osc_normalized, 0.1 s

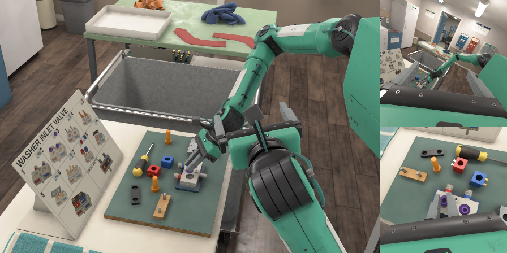R 512 -342 94, 62 2 -78, 4 -100 0, 15. L 518 124 595, -14 -99 -7, -97 12 21, 110. Base. Camera 786 742 1028, -20 -80 -57, -98 22 4

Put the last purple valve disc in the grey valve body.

[-0.003, 0.005, -0.014, 0.000, 0.000, 0.000, 0.82, 0.000, 0.000, 0.000, 0.000, 0.000, 0.000, -1.00, 0.000, 0.000, 0.000]
